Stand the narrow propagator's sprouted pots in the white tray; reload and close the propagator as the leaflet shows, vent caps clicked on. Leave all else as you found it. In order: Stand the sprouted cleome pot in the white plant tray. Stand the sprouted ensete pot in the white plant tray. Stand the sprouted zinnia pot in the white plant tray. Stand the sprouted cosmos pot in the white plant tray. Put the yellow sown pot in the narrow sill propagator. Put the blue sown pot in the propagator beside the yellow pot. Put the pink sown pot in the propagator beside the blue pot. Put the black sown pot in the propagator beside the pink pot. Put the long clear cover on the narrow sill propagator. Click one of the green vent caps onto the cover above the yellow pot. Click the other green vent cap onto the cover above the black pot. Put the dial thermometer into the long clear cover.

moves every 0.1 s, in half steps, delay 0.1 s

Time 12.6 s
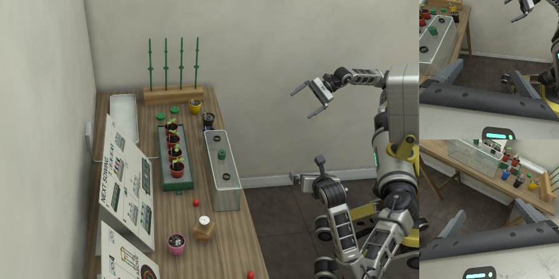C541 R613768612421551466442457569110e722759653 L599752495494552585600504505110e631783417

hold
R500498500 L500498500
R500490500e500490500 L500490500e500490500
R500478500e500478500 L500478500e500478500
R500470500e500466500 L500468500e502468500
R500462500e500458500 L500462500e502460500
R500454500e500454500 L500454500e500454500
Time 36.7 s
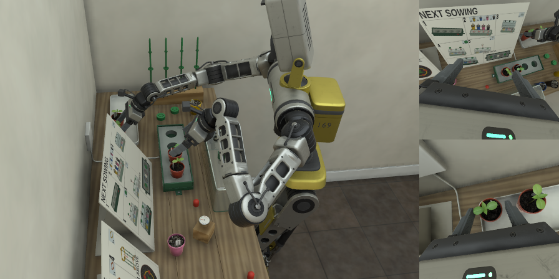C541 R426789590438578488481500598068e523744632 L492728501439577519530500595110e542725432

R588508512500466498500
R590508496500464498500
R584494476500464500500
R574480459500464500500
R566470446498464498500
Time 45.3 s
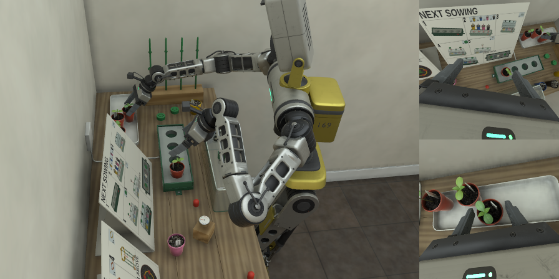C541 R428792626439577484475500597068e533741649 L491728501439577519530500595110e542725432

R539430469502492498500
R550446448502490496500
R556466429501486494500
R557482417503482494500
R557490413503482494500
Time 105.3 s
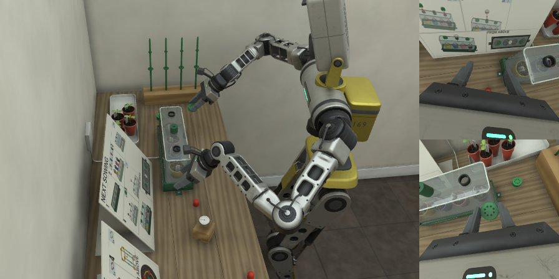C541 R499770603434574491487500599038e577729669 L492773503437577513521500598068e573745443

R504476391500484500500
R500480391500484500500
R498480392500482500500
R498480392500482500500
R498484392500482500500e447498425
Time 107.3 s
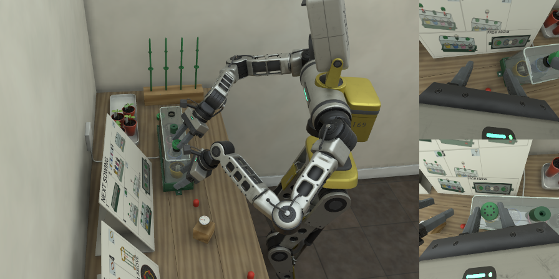C541 R487765540440575472458500591038e544731623 L492773503437577513521500598068e573745443

R498518500
hold
R500504502
hold
hold
R500506500
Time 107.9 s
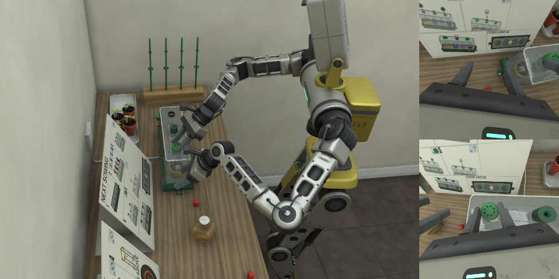C541 R487768540440575472458500591038e545733622 L492773503437577513521500598068e573745443

R500512500
R500516500
R502520500
R500524500
R500526500
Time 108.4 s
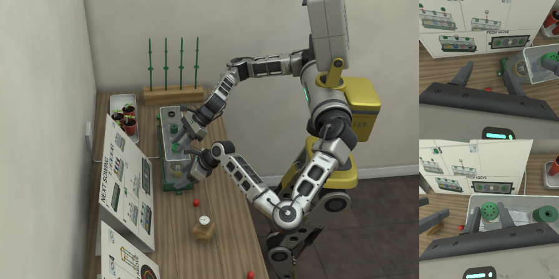C541 R487769540438574472458500591038e545734623 L492772503437577513521500598068e573745443

hold
R500524500
R500516500
R502506500
R502498500
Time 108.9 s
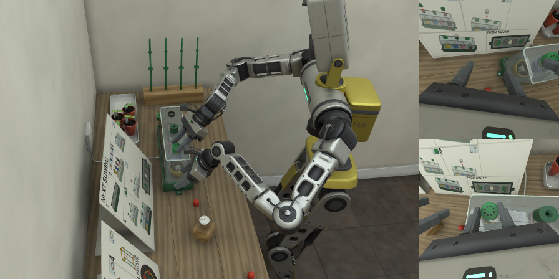C541 R487769540438574472458500591038e545734623 L492773503437577513521500598068e573745443

R500492500
R500490500
hold
hold
hold
R500504500
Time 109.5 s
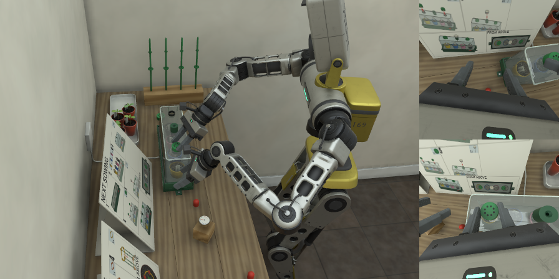C541 R487768540440575472458500591038e545733622 L492772503437577513521500598068e573745443

R500508500
hold
R500502500500500500522
hold
hold
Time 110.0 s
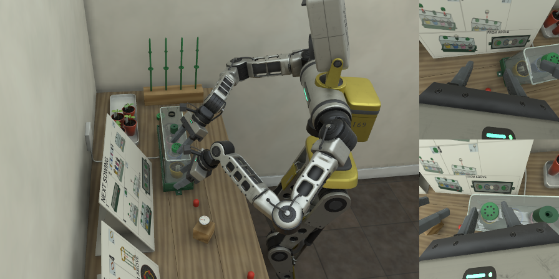C541 R487769539439575472458500591060e545734622 L492773503437577513521500598068e573745443

hold
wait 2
R504472504
R509446509
R507438529500502500500
R500446556500504500500
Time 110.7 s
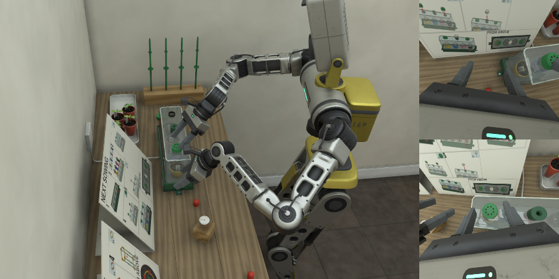C541 R488761541439575472458501591060e545731624 L492773503437577513521500598068e573745443

R491468582500506500500e515478563
R485490596500508500500
R483500603500510500500
R483502603500510500500
R481500603500510502500
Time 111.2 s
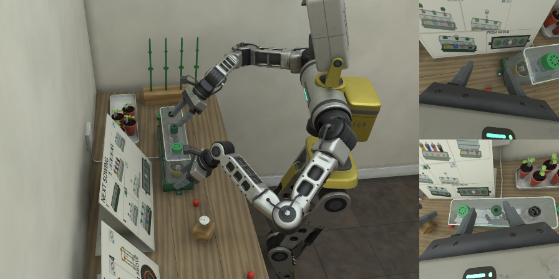C541 R485755566437574477466500594060e550727641 L492773503437577514521500598068e573745443

R481498603500510500500
R483500603500510500500
R483504603502510500500
R481508603500510500500e542488548
R479516601500510500500
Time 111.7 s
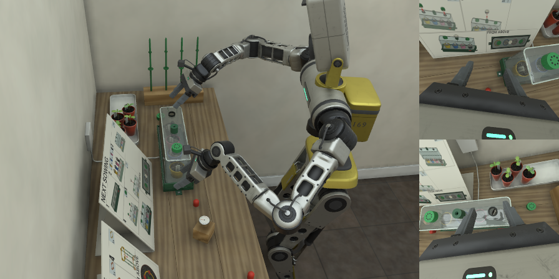C541 R480756594435574483474500597060e561726657 L492773503437577514521500598068e573745443

R479528597500510502500
R478542593500512502500
R477554585500512500500
R478564575500510500500
R477576565500510500500
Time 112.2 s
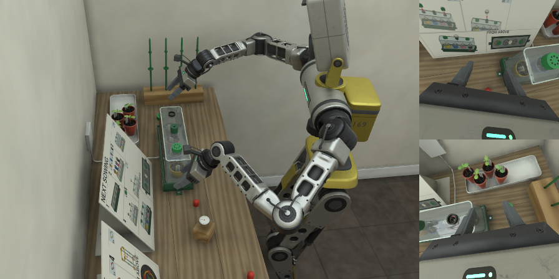C541 R474767620433574489485500599060e571727665 L492773503437577513521500598068e573745443

R478578557500510502500
R484564540500508502500
R491546525500506500500
R495524511
hold
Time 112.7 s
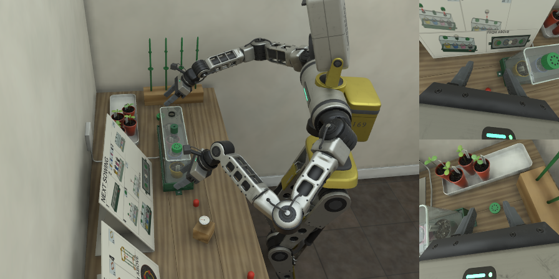C541 R470784632432573494492501600060e572733665 L492773503437577513521500598068e573745443

R500500500
hold
R498502500
R489518505
R479536508
R479544506
R484542504e486510483
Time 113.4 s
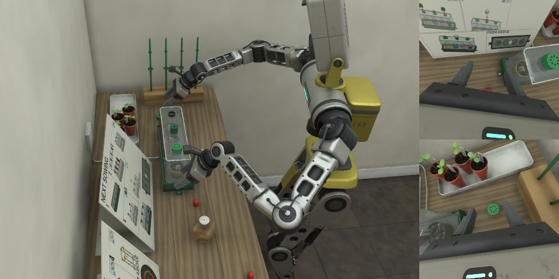C541 R467788633433574494492501600060e571735662 L492773503437577513521500598068e573745443

R490542503
R492540501
R494542499
R494540501
R494538499
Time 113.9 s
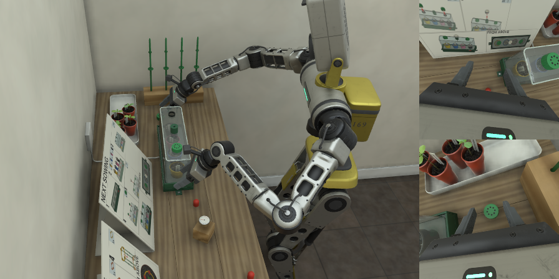C541 R464800633433574494492501600060e567739658 L492773503437577513521500598068e573745443

R494532501
R496518500
hold
hold
hold
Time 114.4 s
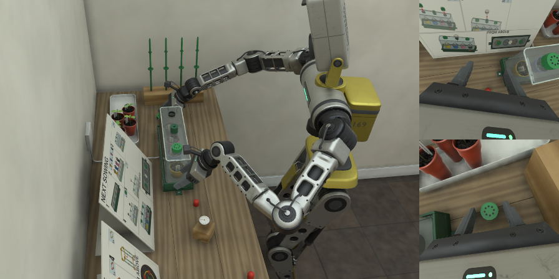C541 R463806633432573494492500600060e566742654 L492773503437577513521500598068e573745443

R500500500500500500460
R500500500500500500460
R500500500500500500461
hold
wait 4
R504476498
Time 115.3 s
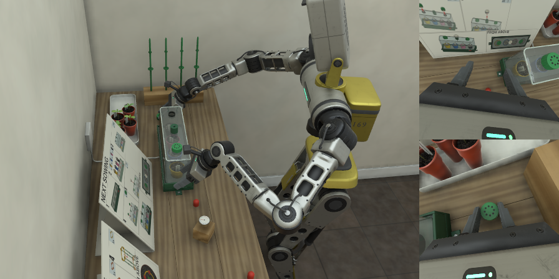C541 R463806633432573494492500600038e566742654 L492773503437577513521500598068e573745443

R510450497
R521432492502496500500
R535424486500494500500
R542418483500494500500
R544416481500494500500
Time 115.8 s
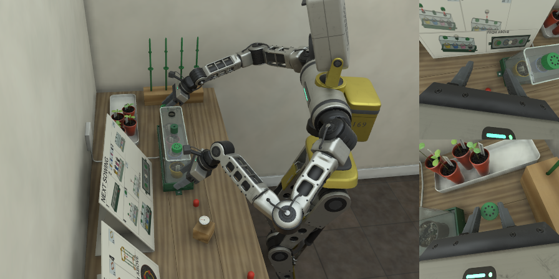C541 R469790631432573493489500599038e570736661 L492773503437577514521500598068e573745443

R544418477500494498500e524458532
R543420471500492498500
R543428457500492500500
R542436443500492500500
R538450427500492498500
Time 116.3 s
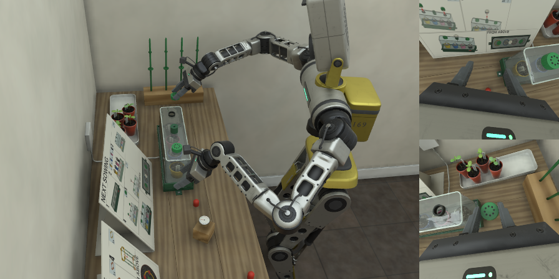C541 R481769622433573488483500598038e577727669 L492773503437577513521500598068e573745443

R531464418500492498500
R526480410500492500500
R520492411500492500500
R514498430
R509502451498496500500
